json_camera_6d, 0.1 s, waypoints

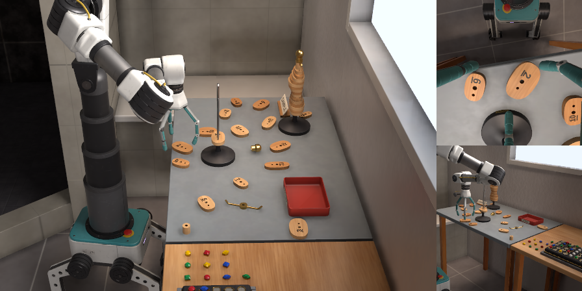R -149 -19 2296, 0 84 54, 62 -43 66, 109, tips 0 -62 200, 53 30 200, -53 30 200. Base. Camera 1285, 0 -84 -54
{"arm": {"position": [-0.149, -0.019, 2.296], "rotation": [-0.784, -0.335, 0.522, 0.620, -0.426, 0.659], "gripper": 0.109, "thumb": [0.000, -0.062, 0.200], "index": [0.053, 0.030, 0.200], "middle": [-0.053, 0.030, 0.200]}, "base": [0.000, 0.000, 0.000]}

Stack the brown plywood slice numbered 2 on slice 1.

{"arm": {"position": [-0.148, -0.012, 2.301], "rotation": [-0.782, -0.338, 0.524, 0.624, -0.425, 0.656], "gripper": 0.110, "thumb": [0.000, -0.062, 0.200], "index": [0.053, 0.030, 0.200], "middle": [-0.054, 0.030, 0.200]}, "base": [0.000, 0.000, 0.000]}
